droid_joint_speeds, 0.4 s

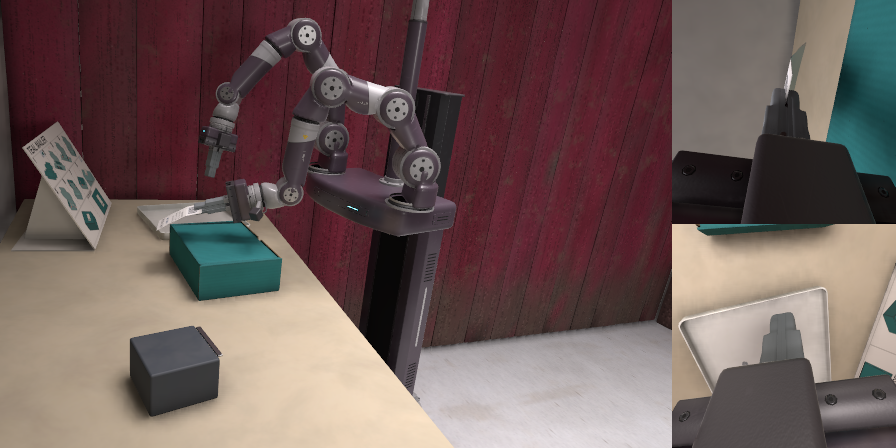R joints 18 3 24 113 25 29 -128, 418 -254 201, 27 13 -95, 96 -3 27, 0. L joints -29 31 35 105 5 -67 -91, 533 -55 164, 88 -41 -25, -23 11 -97, 0. Torso joints 673. Base. Camera 1038 1098 551, -60 -74 -30, -79 60 11

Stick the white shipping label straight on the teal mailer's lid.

[-0.02, 0.03, -0.01, -0.03, -0.02, 0.00, 0.03, 1.00, 0.02, 0.02, -0.01, -0.02, -0.02, 0.02, 0.01, 0.99, 0.000, -0.182, -0.186, 0.462]
